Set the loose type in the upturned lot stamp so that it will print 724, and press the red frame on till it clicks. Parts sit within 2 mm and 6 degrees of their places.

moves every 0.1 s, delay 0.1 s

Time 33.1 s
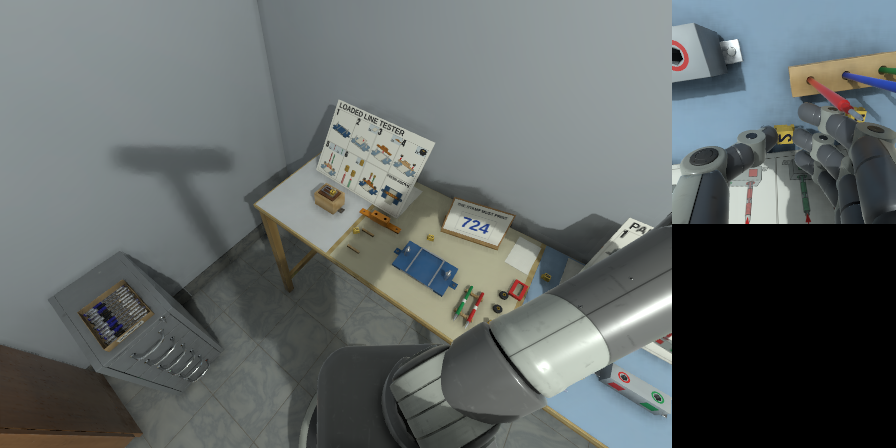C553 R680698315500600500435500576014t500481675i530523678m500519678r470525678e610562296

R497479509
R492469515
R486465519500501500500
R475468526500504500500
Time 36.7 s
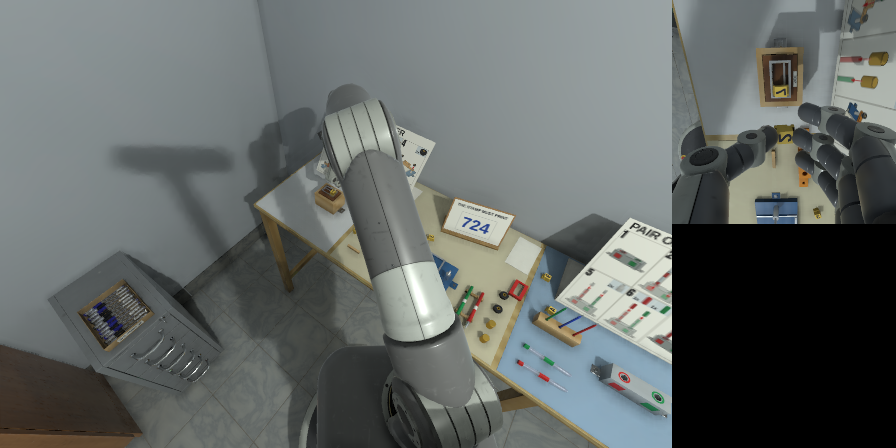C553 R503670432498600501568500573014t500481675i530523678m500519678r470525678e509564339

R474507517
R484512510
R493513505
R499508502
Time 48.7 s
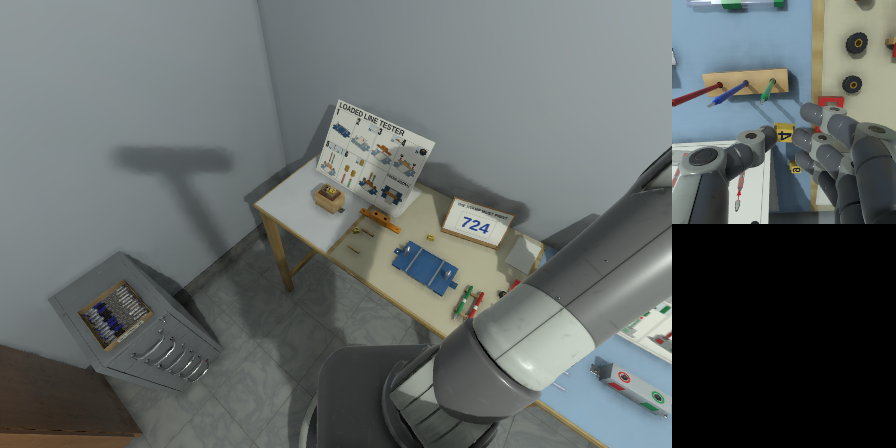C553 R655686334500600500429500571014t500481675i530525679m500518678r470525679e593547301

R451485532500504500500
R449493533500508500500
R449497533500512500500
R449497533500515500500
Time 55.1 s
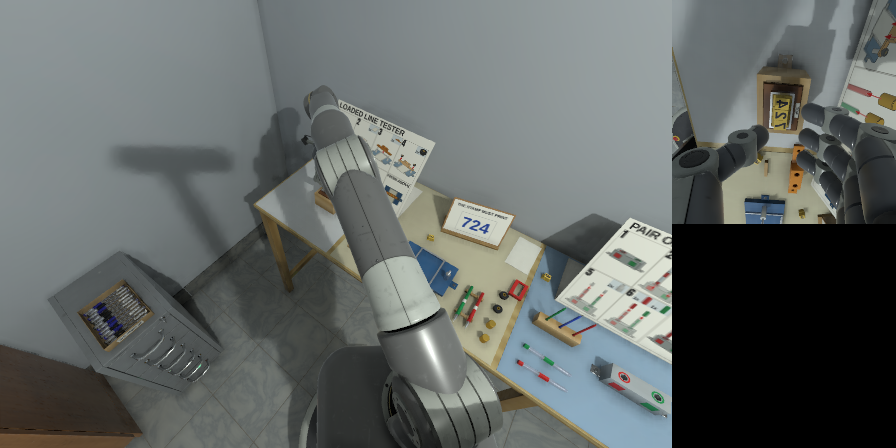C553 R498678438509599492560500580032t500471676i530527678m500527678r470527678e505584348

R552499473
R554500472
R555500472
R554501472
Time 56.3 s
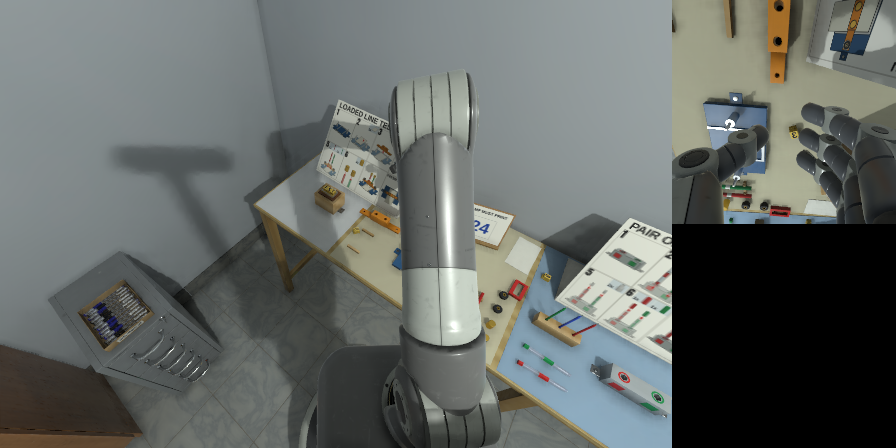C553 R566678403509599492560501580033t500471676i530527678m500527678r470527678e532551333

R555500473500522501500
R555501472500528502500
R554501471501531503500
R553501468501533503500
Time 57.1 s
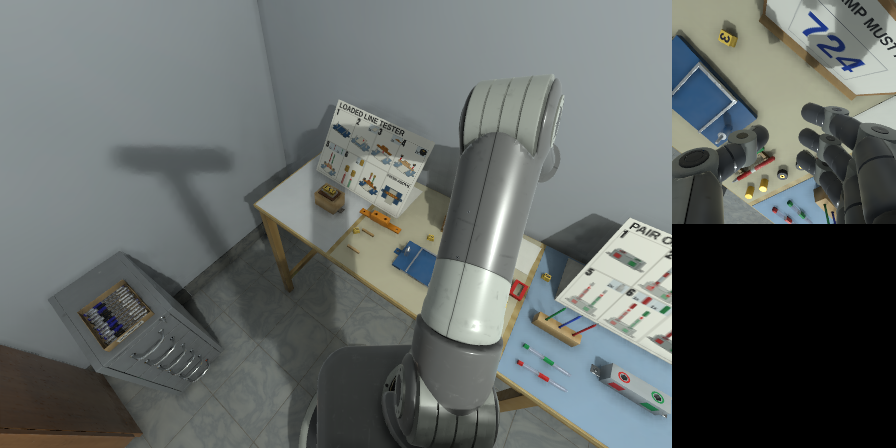C553 R617679374495600493599506512033t500471676i530527678m500527678r470527678e556552331

R546501458502533501500
R543502457503533501500
R541503456503532500500
R537510460502527500500
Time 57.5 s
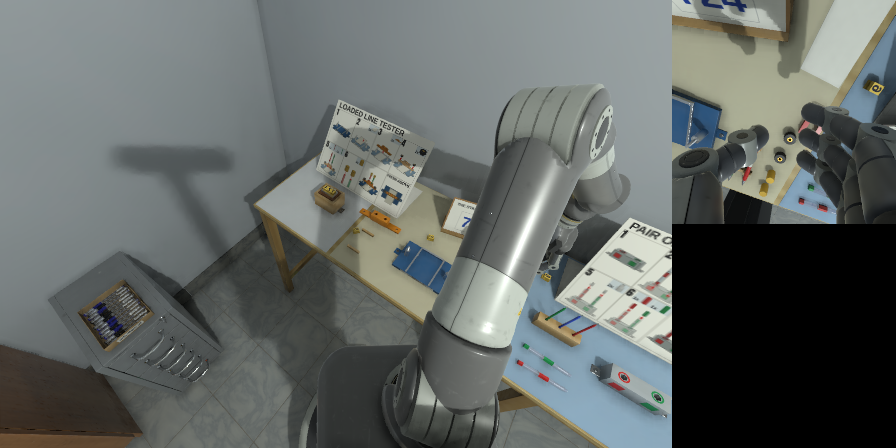C553 R635679359491600499594508467033t500471676i530527678m500527678r470527678e568553328

R531520467502521500500
R521527478501513499500
R510529488501505499500
R503526496500501499500
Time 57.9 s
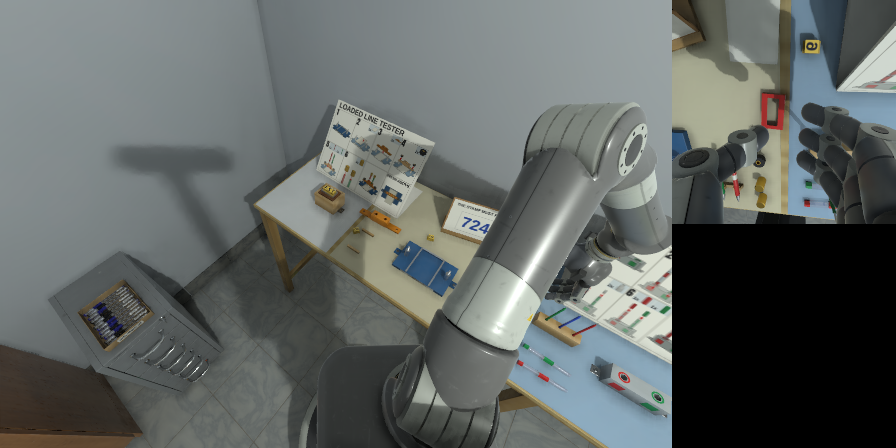C553 R650686342491599506575511434033t500471676i530527678m500527678r470527678e579558327

R500520500
R499511501
hold
hold
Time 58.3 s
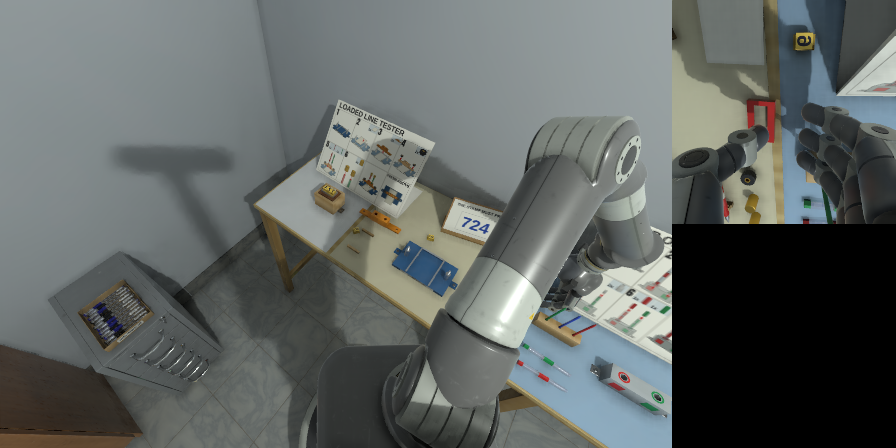C553 R651697341492599507573510433033t500471676i530527678m500527678r470527678e583563329

hold
R500500500
hold
Rt500480500i500491501m500490500r500492501
Rt500473502i500485496m500484495r500486496
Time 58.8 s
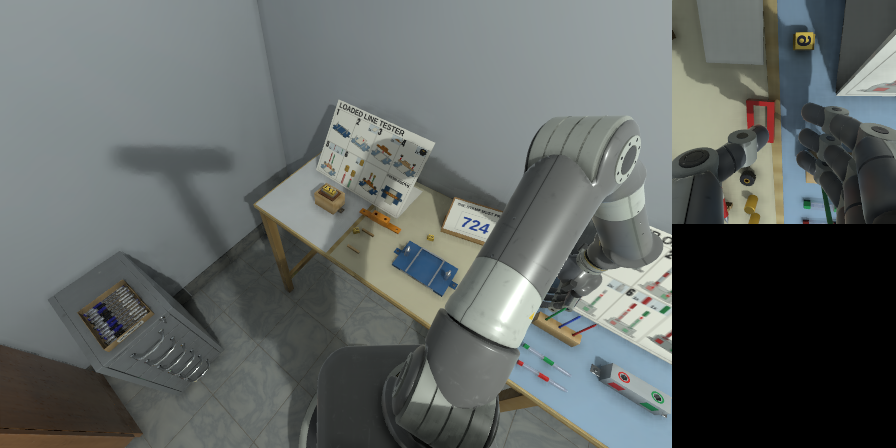C553 R652696341492599507573510433033t500471676i530527678m500527678r470527678e583562329

Rt500472501i500485495m500484494r500485495
Rt500474499i500485494m500485494r500485494
Ri500488496m500488496r500488496
Ri500489497m500491498r500489497
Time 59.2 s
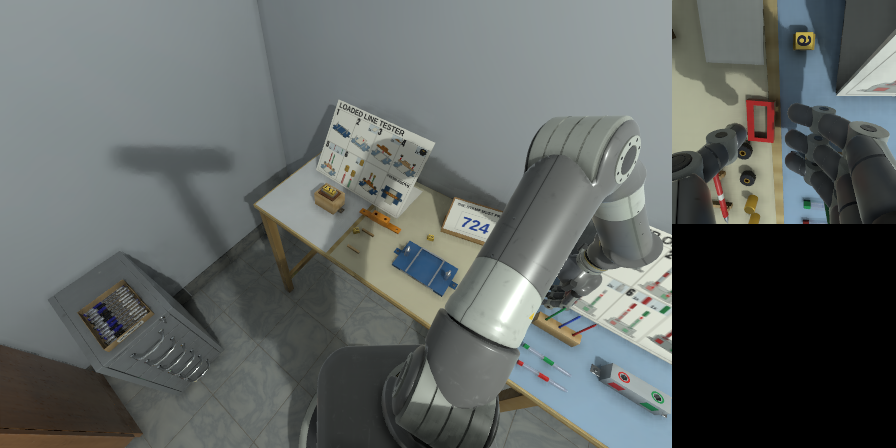C553 R652696341492599507573510433044t500442677i530510674m500509673r470511673e583562329

hold
hold
hold
hold
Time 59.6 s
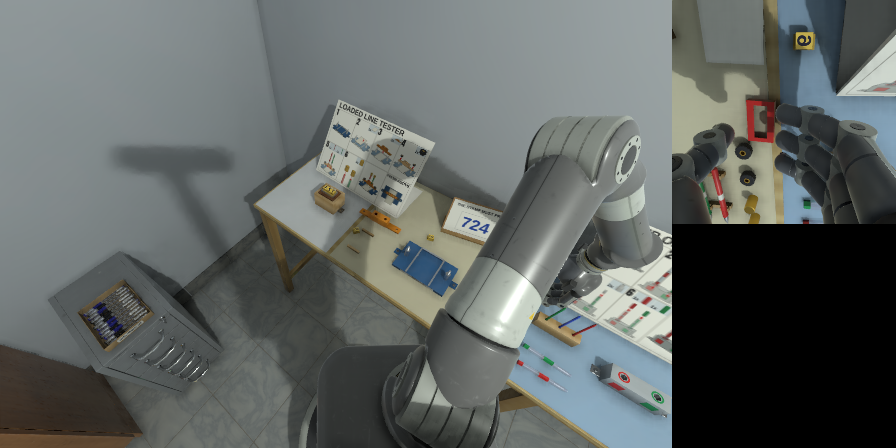C553 R652696341492599507573510433045t500432676i530500671m500501671r470500670e583562329

R499508501t500497500e501507505
R499516502
R499519502
R499517501
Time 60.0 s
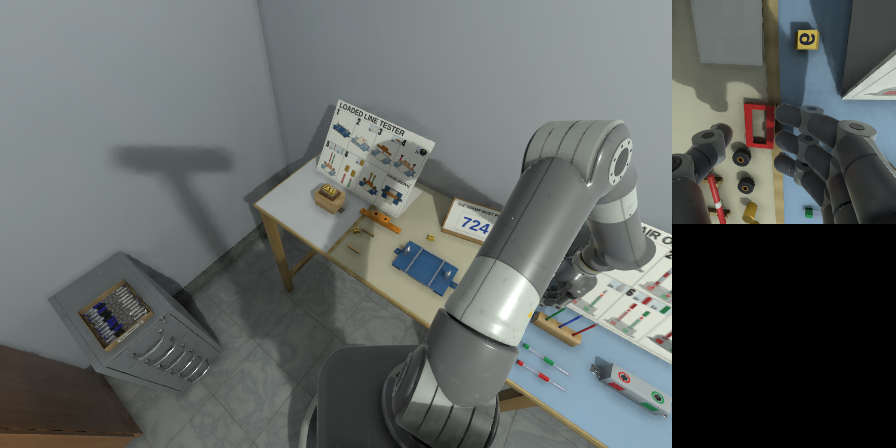C553 R651701341492599507573510433047t500430676i530500671m500500671r470500670e584565330

R499514501
R499511501
R500507501
R499503500
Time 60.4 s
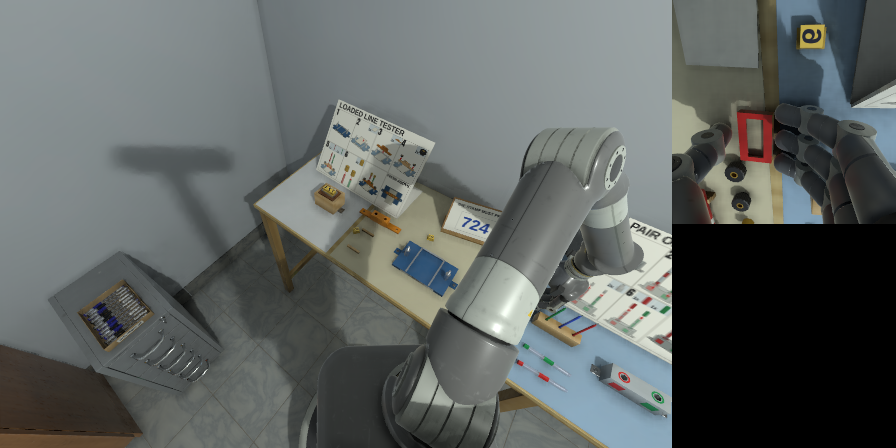C553 R651707342492599507573510433048t500430676i530500671m500500671r470500670e586569332

R499501500
hold
Ri500501500
hold
Rt500509501i500502501m500501500
Ri500501500
Rt500509501i500500501
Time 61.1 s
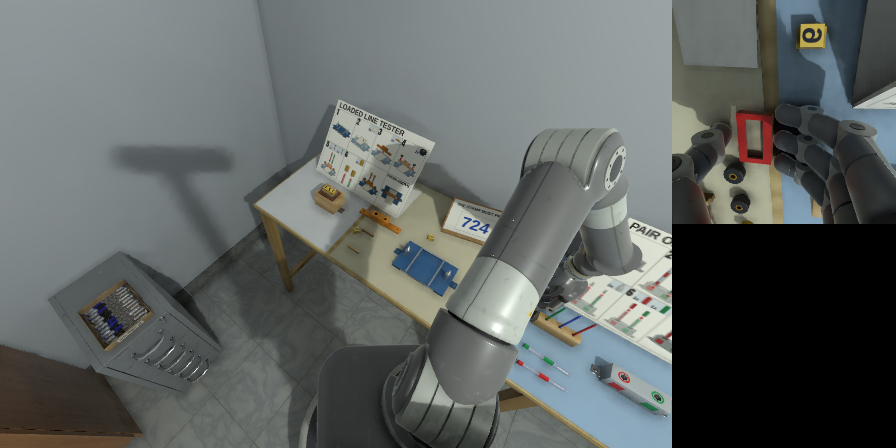C553 R651707342492599507573510433046t500431676i530500670m500500670r470500670e586569332

R500501500t500510501
Rt500510500
Rt500510500
Rt500510500m500499500
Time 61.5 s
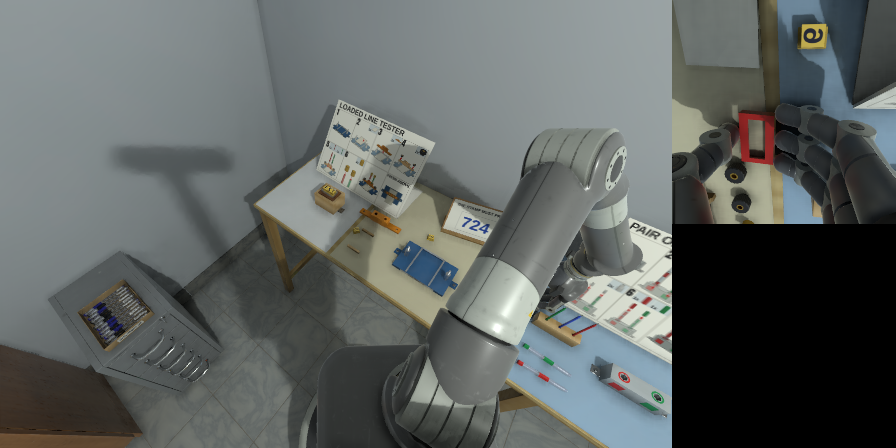C553 R651707342492599507573511433039t500438677i530500671m500500670r470500670e586569332

Rt500510500
hold
hold
R500499499
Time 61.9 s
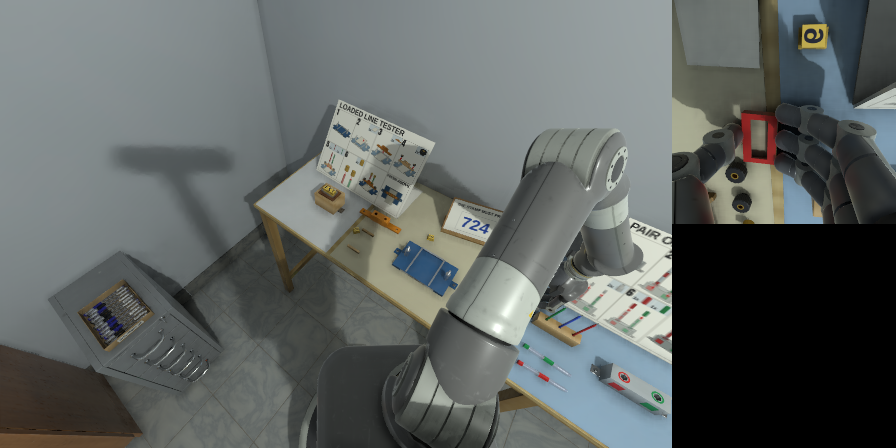C553 R651707342492599508573511433035t500443677i530500671m500501671r470500671e586569332

R500495499
R500488500t500506499i500499498
R500483500t500507500i500499499m500497498r500497499
R501488500t500509499i500498498m500495497r500496498
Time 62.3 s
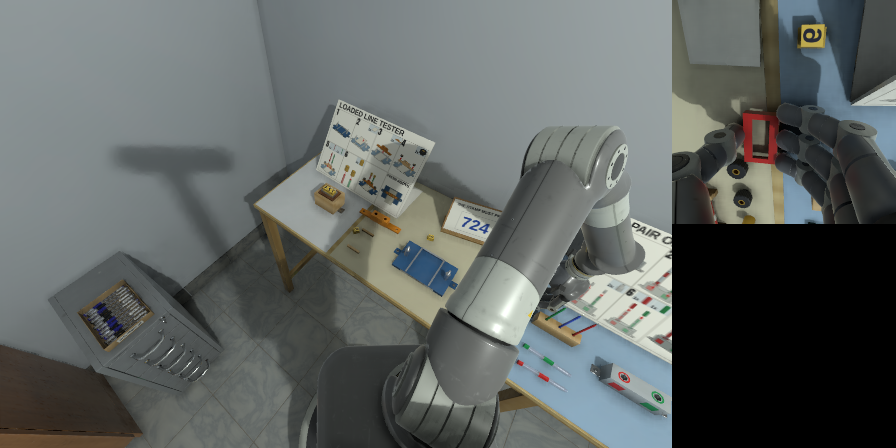C553 R650705342492599507573511433034t500444677i530501672m500502671r470501671e585567331

Rt500510499i500496498
Ri500495498r500496498
hold
R500498500
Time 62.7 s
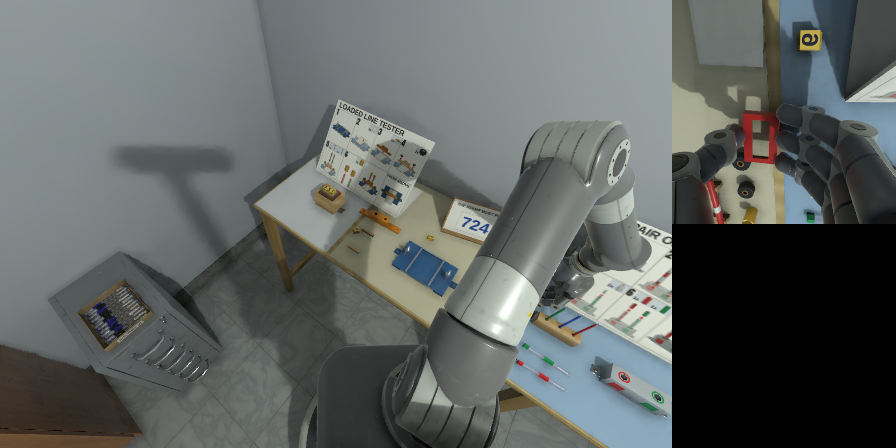C553 R651702342492599507573510433033t500445676i530501671m500501671r470501671e584566331

R500489500
R499477501500499500500
R496465504500496500500
R490459508500492500500
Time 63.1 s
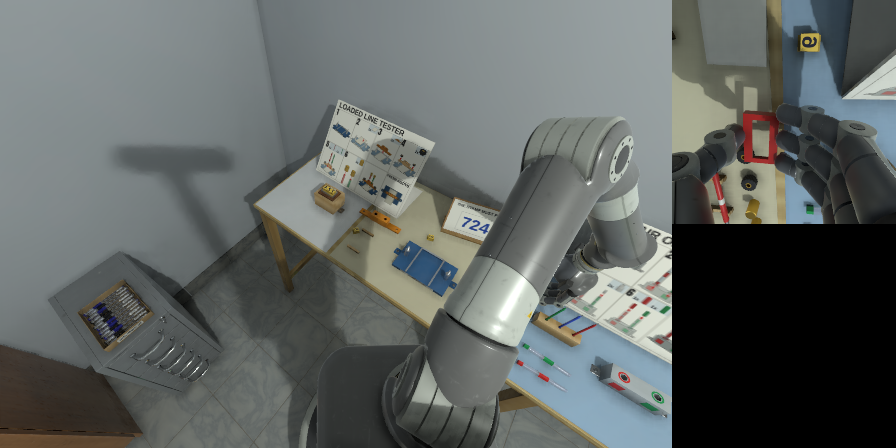C553 R651696342492599507574510433033t500445676i530501671m500501671r470501671e582563330

R477462520500483500500
R465470531500474500500
R457482539499469500500
R454493541499467500500
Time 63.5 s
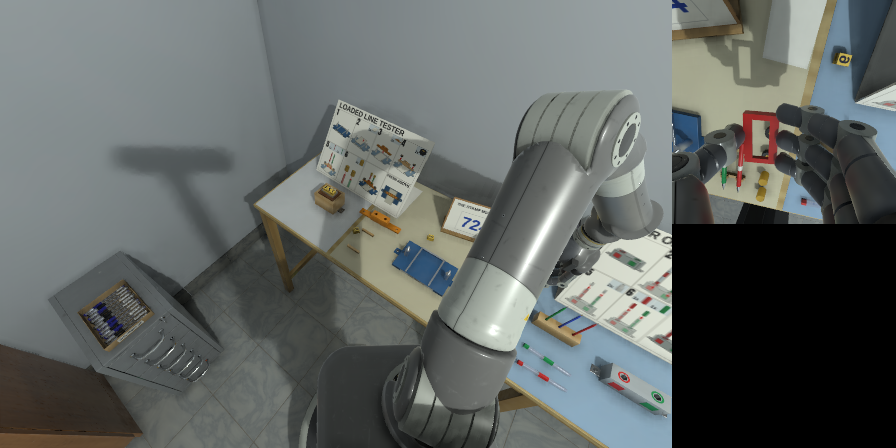C553 R643682348492599506585510449033t500445676i530501671m500501671r470501671e571552326

R454498542500467501500
R454498541500467501500
R453497541500467500500
R453497542500468500500
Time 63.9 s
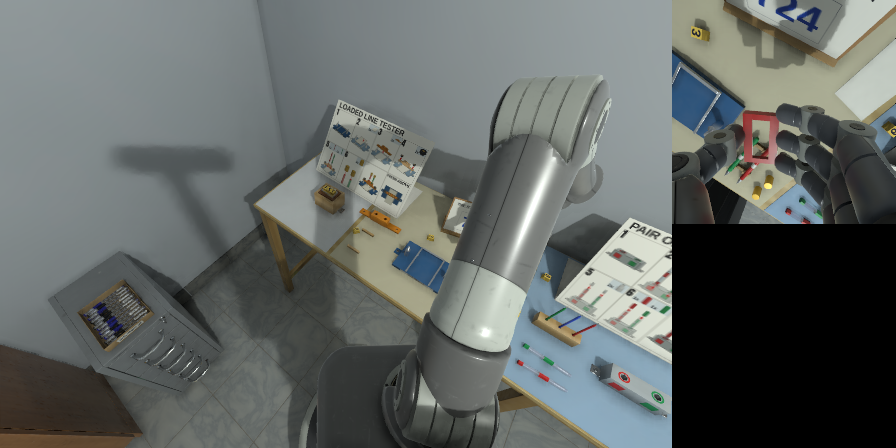C553 R621678368490600500599510503033t500445676i530501671m500501671r470501671e561549327

R453498541501468501500
R453499540501468501500
R452498539501468500500
R451497538501470500500
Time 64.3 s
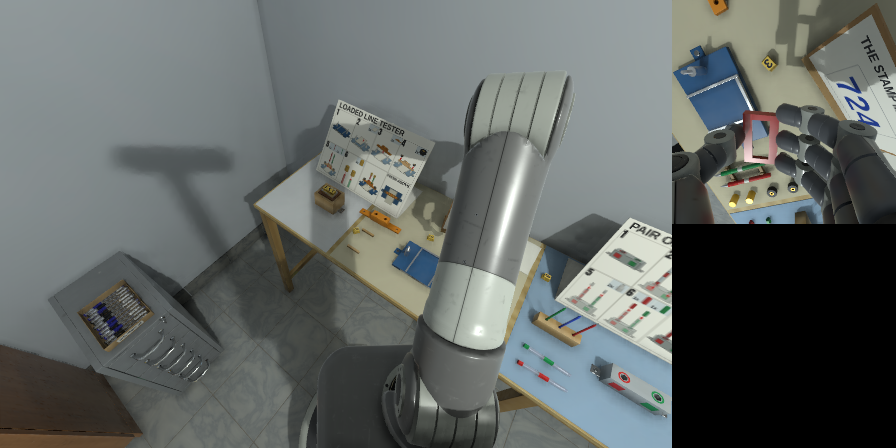C553 R603677384491600496589510546033t500445676i530501671m500501671r470501671e554549330

R450497537501477500500
R450498535500485500500
R448498533500493500500
R447498532
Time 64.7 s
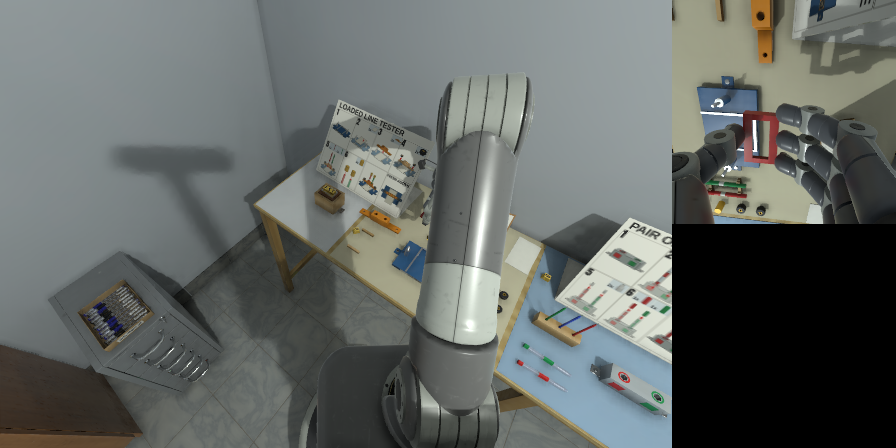C553 R580676401493600494563509577033t500445676i530501671m500501671r470501671e545552334

R446497531
R446497530
R445498528
R445498527
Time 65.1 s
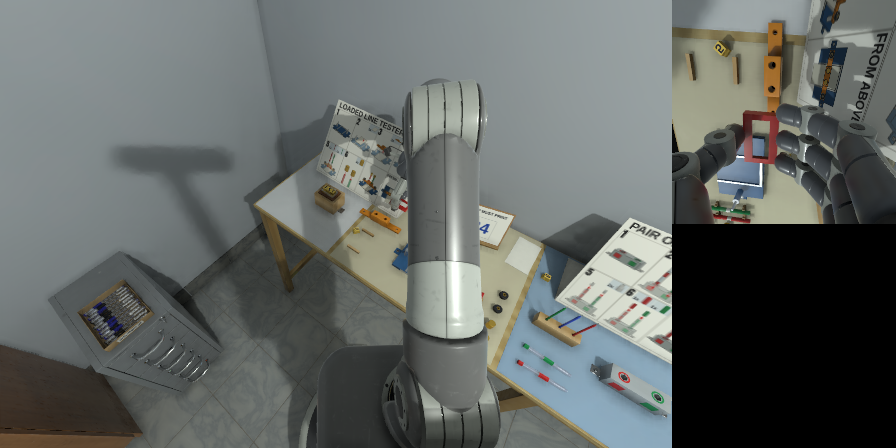C553 R554675417494600493560509579033t500445676i530501671m500501671r470501671e535557339

R445498527
R445498527
R445497527
R446498526
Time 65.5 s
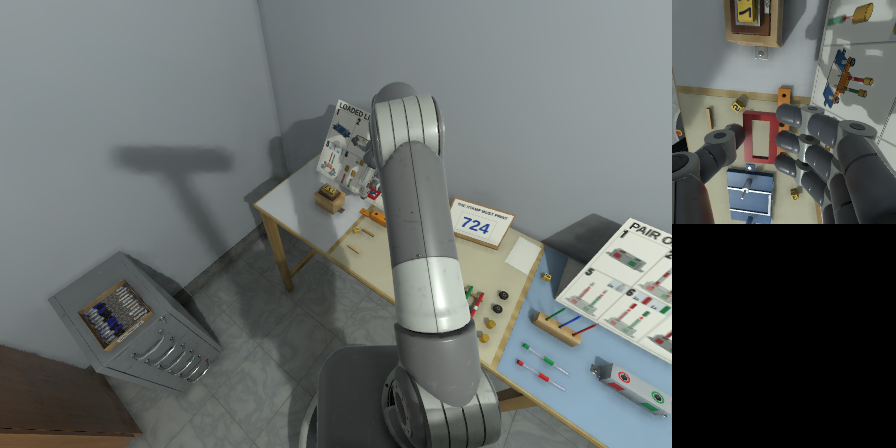C553 R529674429494600493561509579033t500445676i530501671m500501671r470501671e525565344

R449499525
R454501523
R462504519
R470508515
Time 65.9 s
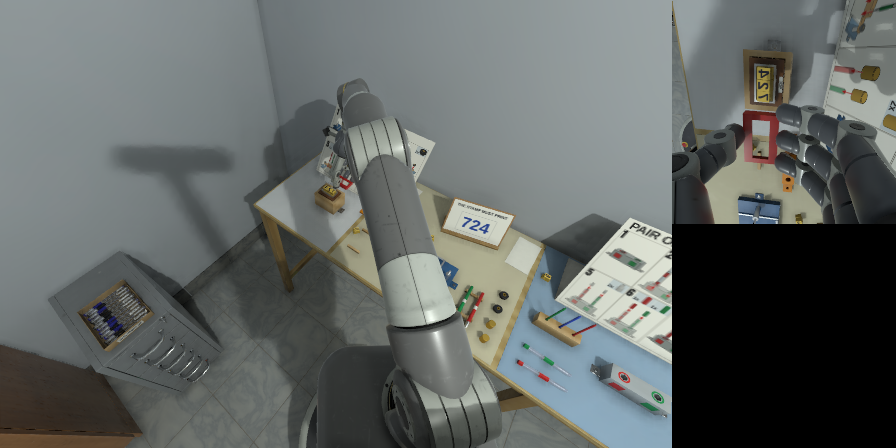C553 R506673440494600493561509579033t500445676i530501671m500501671r470501671e516579350

R483511509
R493513504
R498508501
R500503500
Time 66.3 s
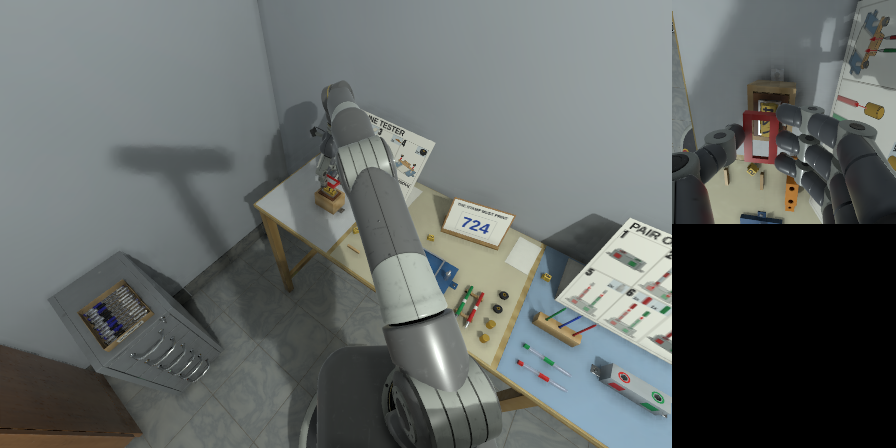C553 R497678445494600493561509579033t500445676i530501671m500501671r470501671e514590353

hold
hold
hold
hold
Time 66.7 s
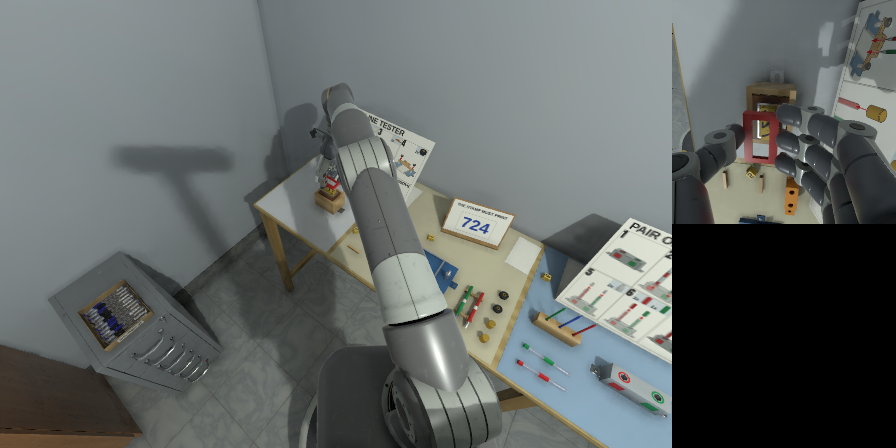C553 R497678445494600494561509579033t500445676i530501671m500501671r470501671e514590353

R500510500
R500520500501499501500
R501521500
R501515500
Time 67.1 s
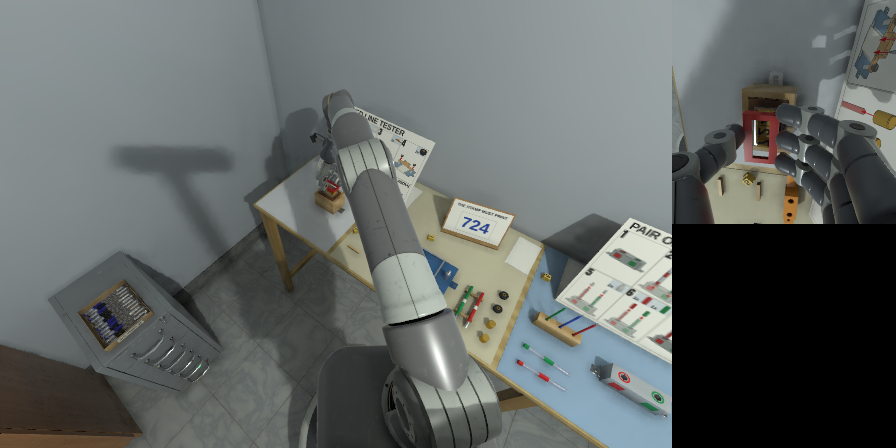C553 R497684445493600494560509580033t500445676i530501671m500501671r470501671e514591353

R500510500
R499506500
R499503500
R498501499
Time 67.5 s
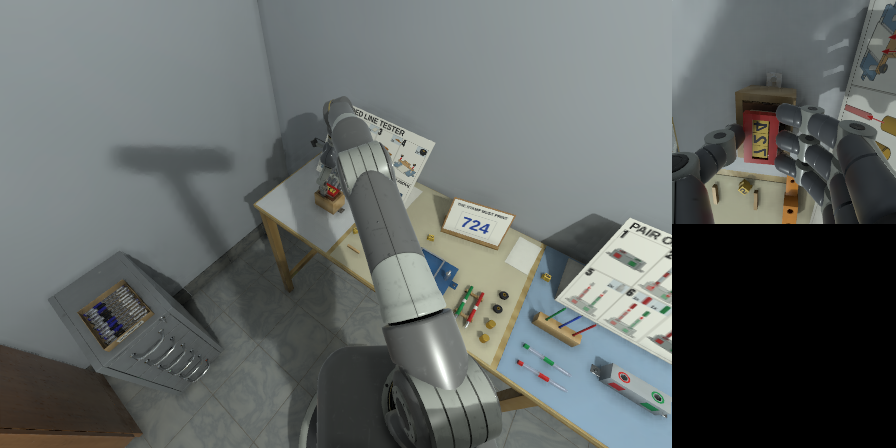C553 R497688445493600494560509580033t500445676i530501671m500501671r470501671e514593354

R497500499500500498500
R497500499501500497500
R498501499502500497500
R499500499502500496500
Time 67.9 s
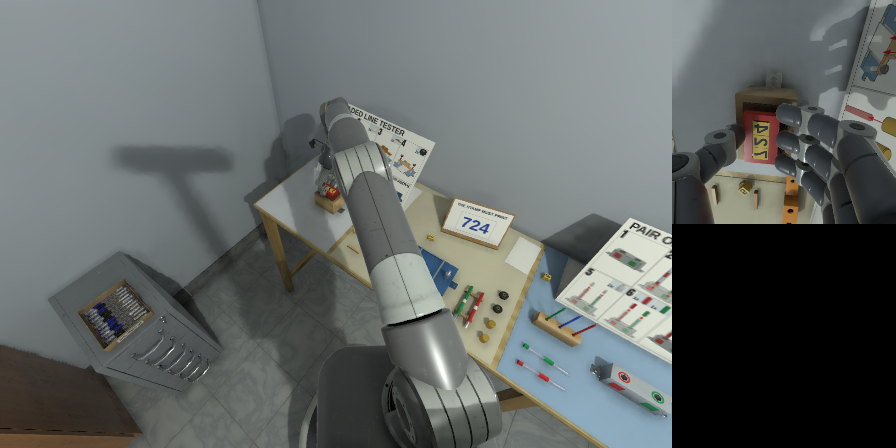C553 R496688444495600495560507580033t500445676i530501671m500501671r470501671e512593353

R500500500
R501501500
hold
hold
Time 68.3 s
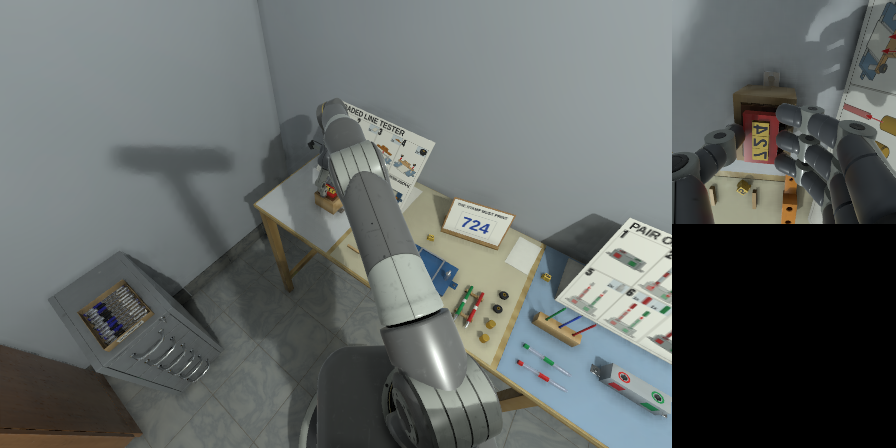C553 R497689444499600497560503580033t500445676i530501671m500501671r470501671e510592353

hold
Rt500492499i500499500m500499500r500499500
Ri500499500m500499500r500499500
Rt500492499i500500499m500499500r500500499
Rt500493500r500500499
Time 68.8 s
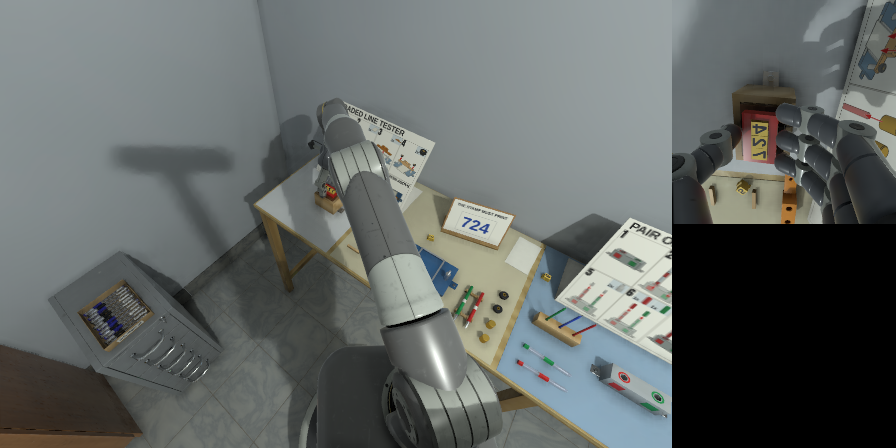C553 R497689445499600497560503580037t500441675i530501671m500501671r470501671e510592353

Rt500496500
R500500500i500500501m500500499
Rt500498501r500500501
hold
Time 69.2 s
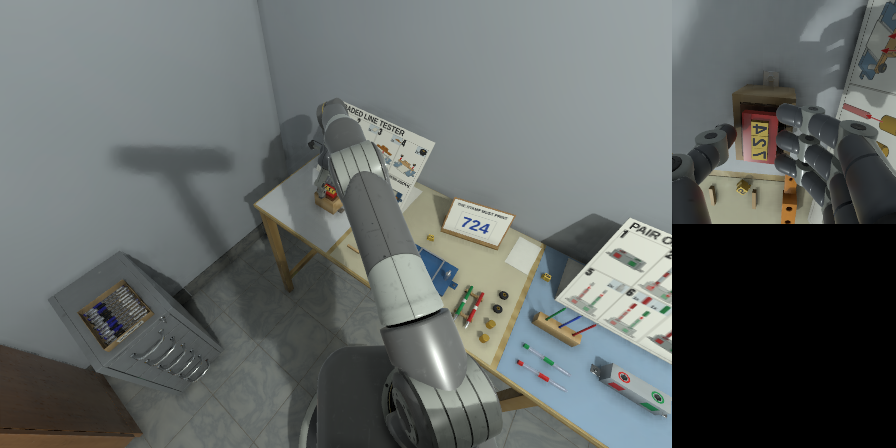C553 R497689445499600497560503580043t500435675i530501671m500501671r470501670e510592353

hold
Rt500498500i500499499
R500497500
R501493501
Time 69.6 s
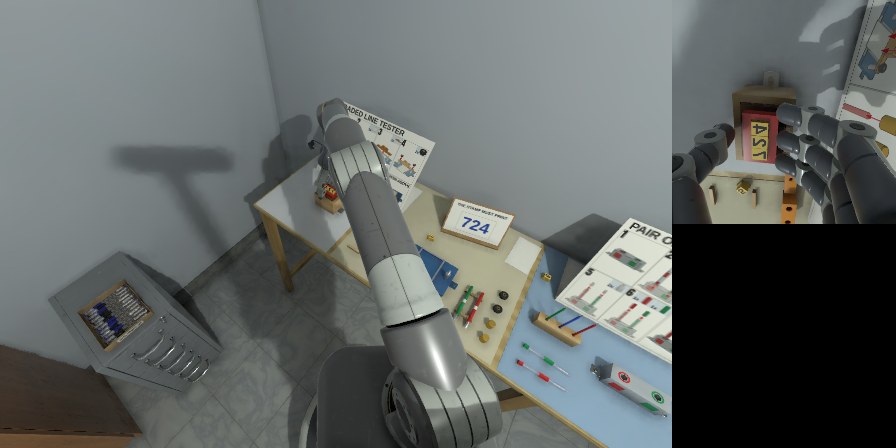C553 R497689445499600497560503580045t500433676i530501672m500502671r470501671e510592353

R502491500498501501500m500500501
R502492498495501504500
R501496496494502506500
R502499496493502506500
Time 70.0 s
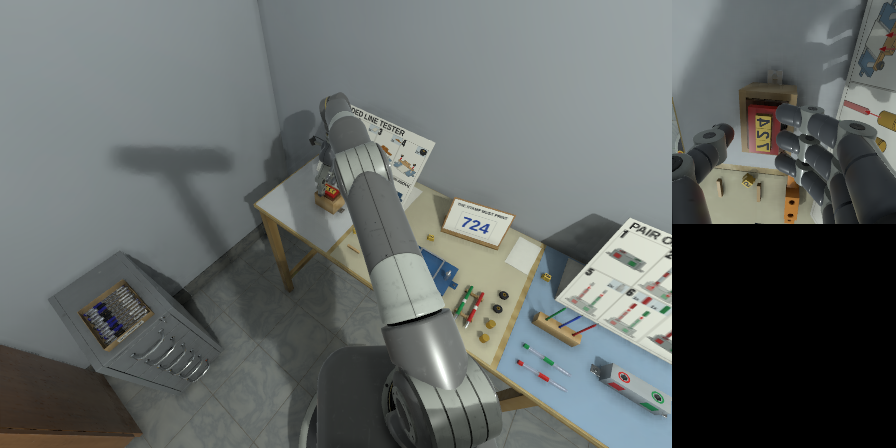C553 R497685444495600492561509579046t500432676i530500671m500502671r470501671e513593354

R501499497494501505500
R501500499
hold
hold
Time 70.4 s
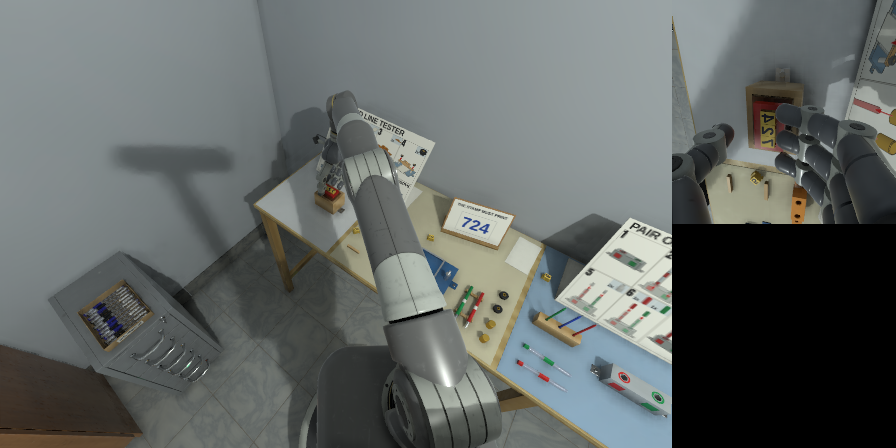C553 R497685443489598486561517577046t500432676i530500671m500502672r470501671e517599356

hold
hold
Rt500509501m500498499r500499499
hold
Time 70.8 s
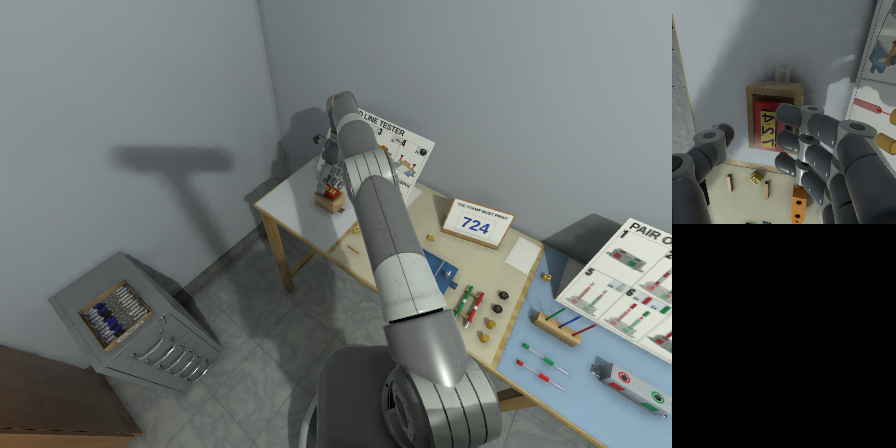C553 R497685443489598486561518577046t500432676i530500671m500502672r470501671e517599356

Rt500509501
Rt500509501
Rt500509500
Rt500509500
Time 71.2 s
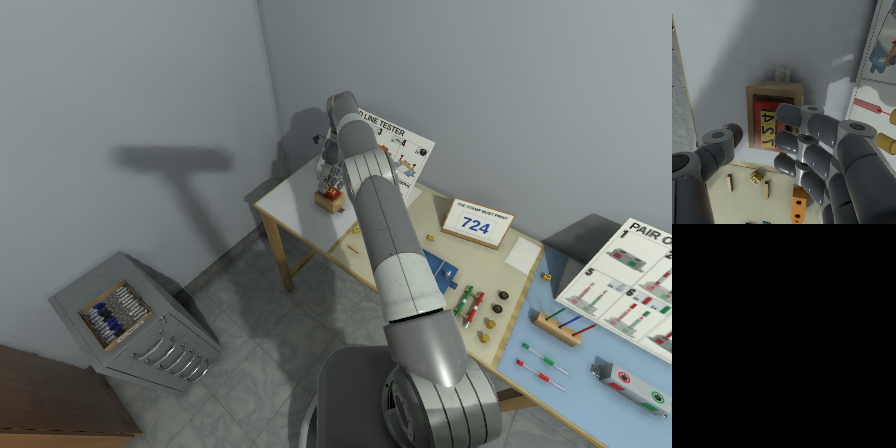C553 R497685443489598486561518577034t500443677i530500671m500500671r470500671e517599356

Rt500509500
Rt500509500
Rt500507499
Rt500505499
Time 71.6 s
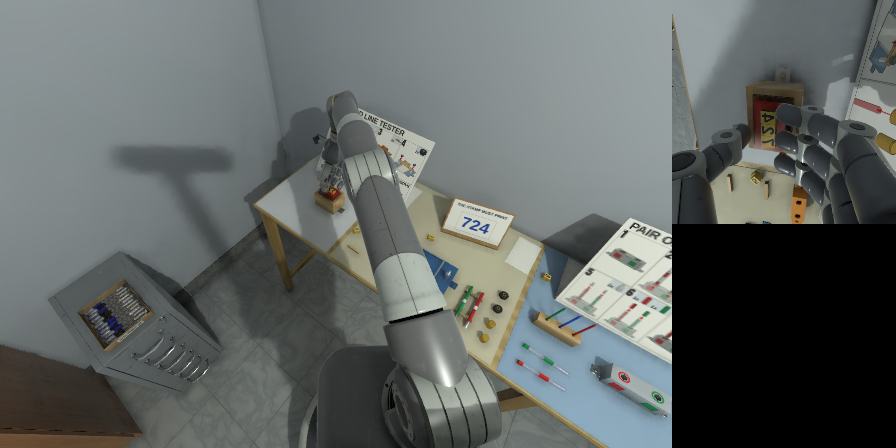C553 R497685443489598486561518577025t500452677i530500671m500500671r470500671e517599356

Rt500503499
hold
R500501500
R500504500
R500508500
R500510500
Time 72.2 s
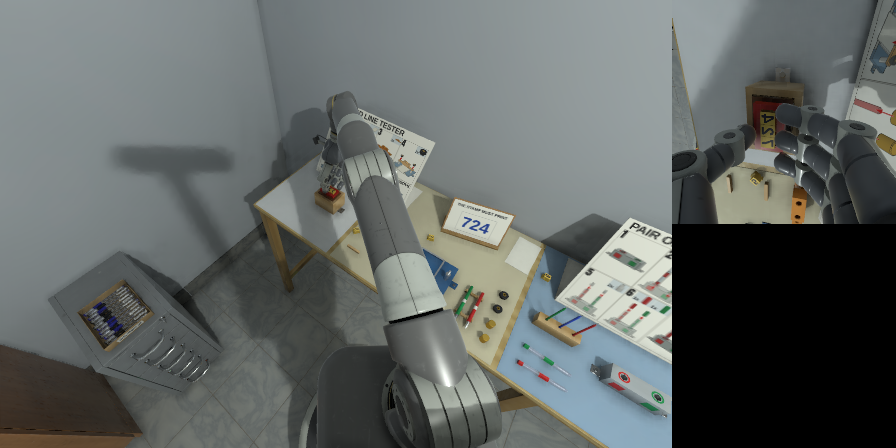C553 R497685443489598486561517577020t500457676i530500671m500500671r470500671e517599356

R500510500
R500511499
R499513499t500502500m500502502
R499514499t500504499i500501501m500504502
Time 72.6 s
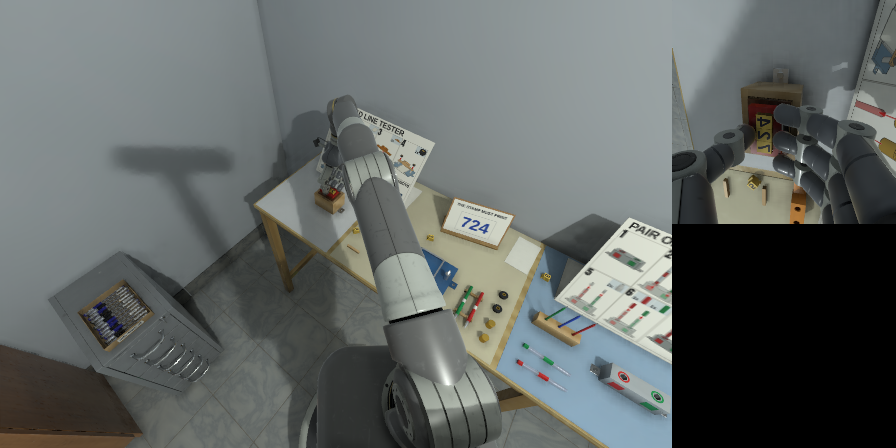C553 R497688444489598487561517577019t500456676i530498669m500498669r470499669e517601357

R499514499t500506499
Rt500507499
Rt500508499r500503502
R499507499
